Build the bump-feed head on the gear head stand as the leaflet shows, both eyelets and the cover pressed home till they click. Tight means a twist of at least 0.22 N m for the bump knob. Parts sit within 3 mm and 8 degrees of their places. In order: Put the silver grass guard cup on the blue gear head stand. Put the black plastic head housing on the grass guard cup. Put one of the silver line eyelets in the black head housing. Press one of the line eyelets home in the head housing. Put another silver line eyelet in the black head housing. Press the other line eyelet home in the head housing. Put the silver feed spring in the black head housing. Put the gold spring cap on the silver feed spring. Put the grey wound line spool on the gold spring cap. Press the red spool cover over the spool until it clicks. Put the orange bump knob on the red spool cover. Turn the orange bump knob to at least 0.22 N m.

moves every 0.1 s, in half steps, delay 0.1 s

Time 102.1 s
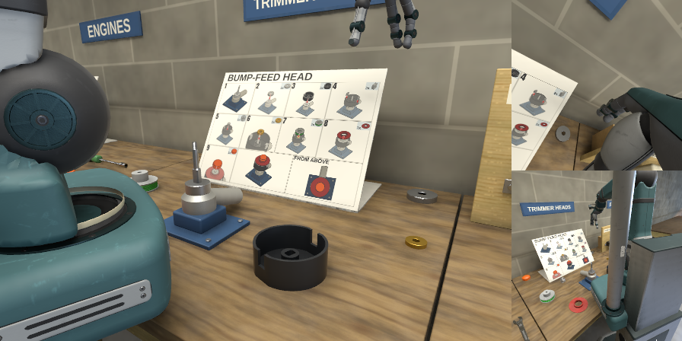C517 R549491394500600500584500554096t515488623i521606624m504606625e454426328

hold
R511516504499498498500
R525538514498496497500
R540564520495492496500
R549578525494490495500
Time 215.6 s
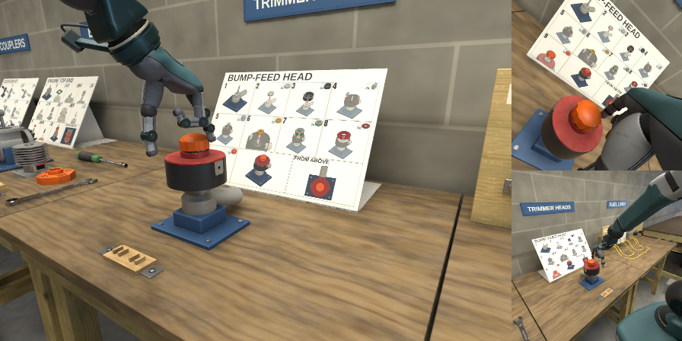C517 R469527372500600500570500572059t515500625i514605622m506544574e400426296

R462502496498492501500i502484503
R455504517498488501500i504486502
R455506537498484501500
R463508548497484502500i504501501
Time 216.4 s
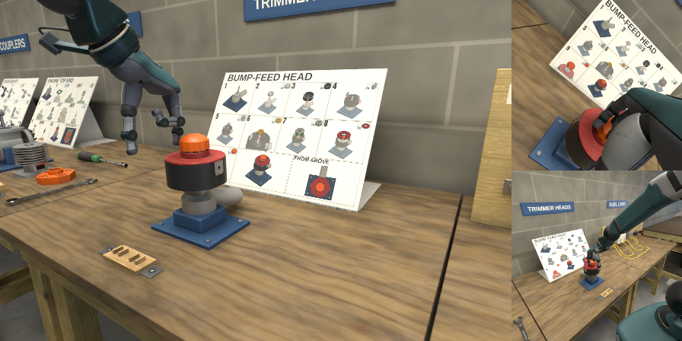C517 R460528378500600500562500579049t516500624i517584626m506544574e399426295

Ri499511499
Ri499505499
hold
Ri499501499
R503500500i499500500
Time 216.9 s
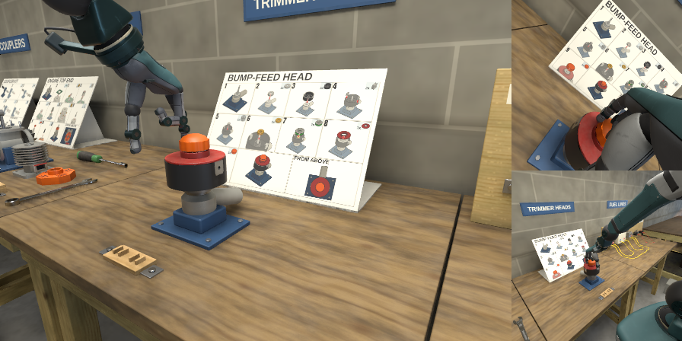C517 R460528379500600500562500579055t515500624i516595625m506544574e400426296

R516500501500502500500i498500500
R530500500500506500500
R540500490500510500500i498500500
R542500473500512500500i497498500
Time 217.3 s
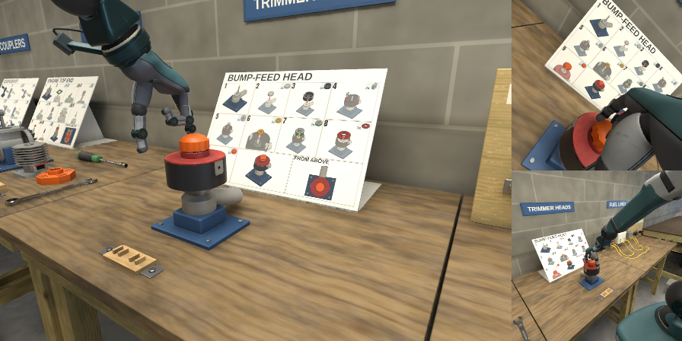C517 R463528380500600500563500577056t515500625i517598625m506544574e401426298

R534500459500512500500i496494500
R522500453500512500500i496489501
R505500456i497484502
R490498463500504500500i500483503
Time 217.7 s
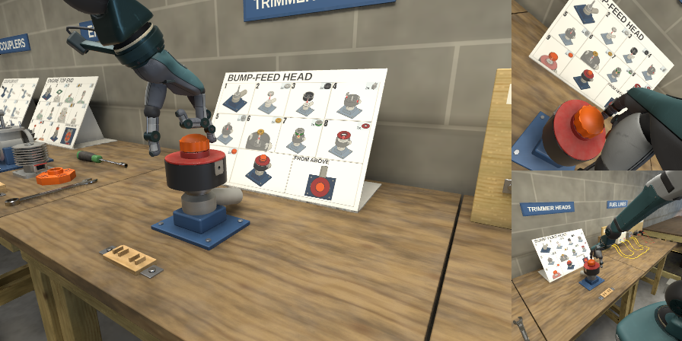C517 R469528375500600500569500573059t515500625i513604623m506544574e402426297

R475498476500500500500i503484503
R463500490500494500500i504486502
R456502511499488498500
R456502531500486500500i504498501
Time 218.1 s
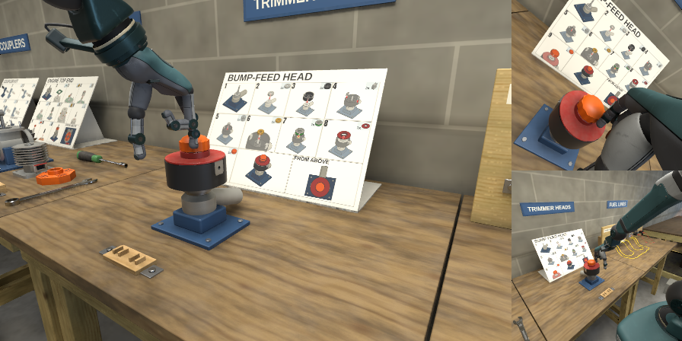C517 R465528369500600500569500572049t515500625i513584625m506544574e398426293

R467502540500486500500i503505501
R479502541500488500500i502509501
R496500538i501512500
R511500534i501513499
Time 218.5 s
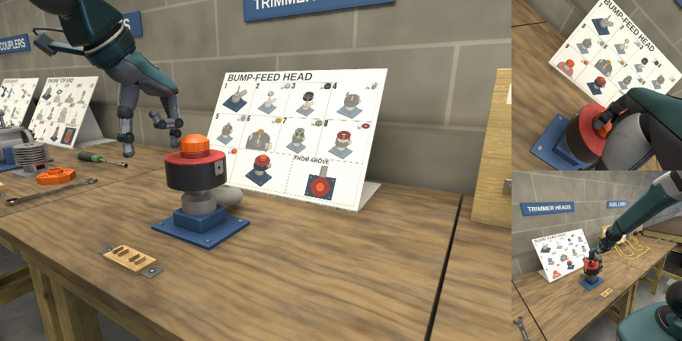C517 R459528376501600500562500578048t516500624i516583627m506544574e398426294

R524500519500502500500i500512498
R535500506500506500500i499511498
R539500488500510500500i499508499
R540500473500512500500
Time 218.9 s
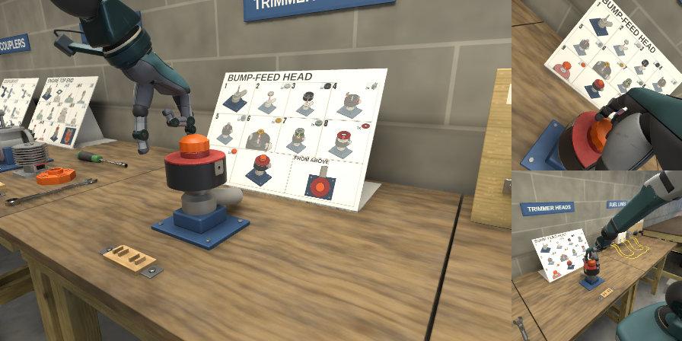C517 R464528380500600500563500577056t515500624i519597625m506544574e402426298

R531498462500512500500i497498500
R519498456500512500500i496492501
R503500458i496487502
R491500462500504500500i496483503
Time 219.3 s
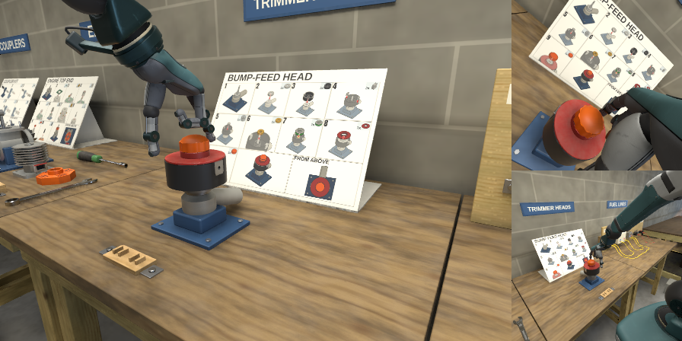C517 R469528373500600500569500572060t515500625i517607622m506544574e402426297

R497502470500504500500i498481503
R508504474498506501500i500481503
R510502487i501488502
R506500495i501501501
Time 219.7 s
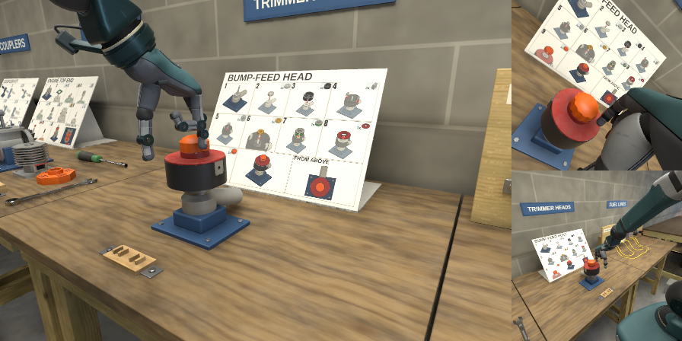C517 R469528368500600500572500570050t515500625i513588625m506544574e399426294

Ri502506500
Ri501507499
R501500502t500505500i501499499
R501500512496490495500
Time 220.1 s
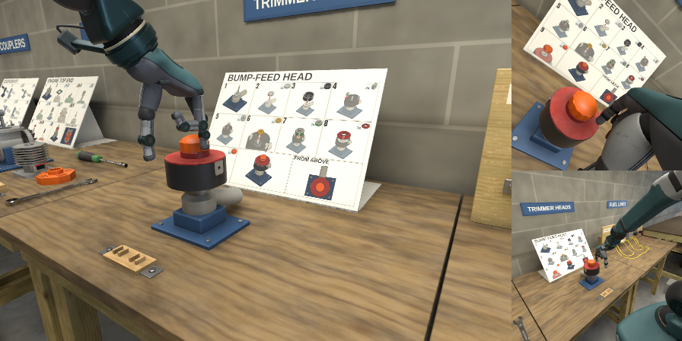C517 R470528368500600500572500570053t516500624i515592625m506544574e399426294

R502500523494478489500i500495500
R501502532492472486500t499504500i500496500
R500502533492472486500t499501500i500499500
R498502537491470484500t500509500i503494500m500500499
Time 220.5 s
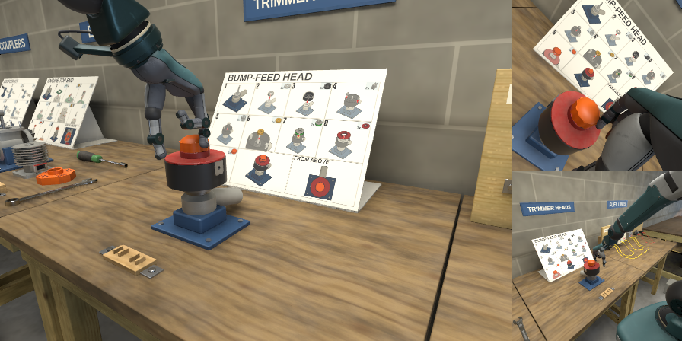C517 R471528371508600496561499579042t515506624i513582625m506544574e401426296

R492504546489468486500t500503500i503504501m500500501
R485504549489468486500
R481504544489468486500i504499501m500500501
R488504534491470484500i504495501
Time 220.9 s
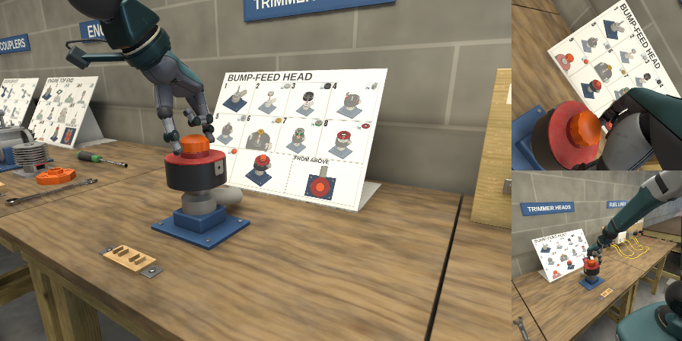C517 R472528379520598492544499590042t515510625i514590625m506544575e404427300

R496504531492472486500i503495500
R497502522496482491500i500497500
hold
Ri498500500
